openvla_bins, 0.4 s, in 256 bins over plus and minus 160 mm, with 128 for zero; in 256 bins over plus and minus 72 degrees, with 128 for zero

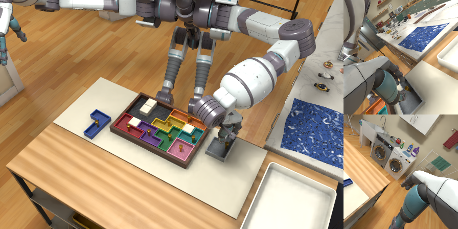R -600 -247 1220, -2 65 76, -27 73 -63, 119, tips 21 -14 152, 30 130 154, 6 130 155. L 212 85 1245, -2 65 76, -69 54 -48, 27, tips 21 -34 153, 34 -82 155, 9 -82 154. Base. Camera 1092, 2 -65 -76

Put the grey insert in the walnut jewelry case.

128 128 128 128 128 128 255 128 128 128 128 128 128 128 128 128 132 135 135 128 120 119 59 128 128 128 128 128 128 128 128 128 128 128 128
